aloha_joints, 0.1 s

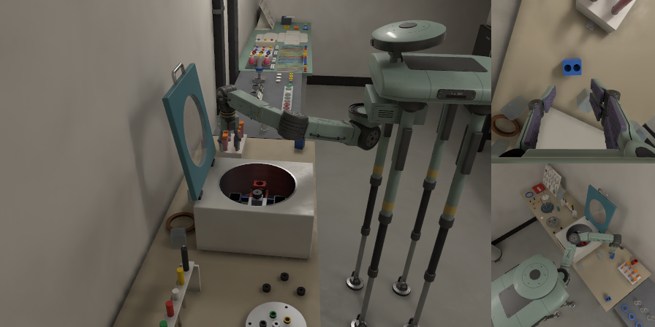R joints -41 109 91 86 71 91 15, 783 -33 162, -1 1 -100, -86 -51 0, 60. Torso joints 598. Base. Camera 501 1542 1036, 11 -85 -52, -99 -13 0
[-0.713, 1.899, 1.581, 1.497, 1.242, 1.594, 0.254, 0.50, 0.598, 0.000, 0.000, 0.000]

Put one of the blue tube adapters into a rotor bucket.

[-0.653, 1.867, 1.622, 1.461, 1.273, 1.556, 0.198, 0.50, 0.598, 0.000, 0.000, 0.000]
